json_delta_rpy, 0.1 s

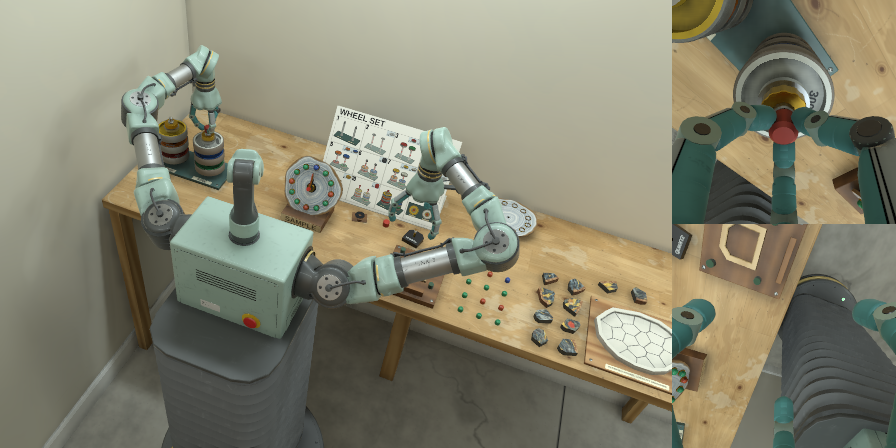R 353 -332 311, 0 1 -100, -99 17 0, 110, tips 0 -63 147, 54 31 147, -54 31 147. L 589 412 195, 0 0 -100, 98 -18 0, 15, tips 0 15 145, 14 -7 145, -14 -8 145. Base. Camera -842 -439 1409, 69 19 -70, 35 -93 10

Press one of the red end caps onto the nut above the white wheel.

{"left": {"position": {"x": -0.1, "y": 0.0, "z": -2.6}, "grip": 0.00}}
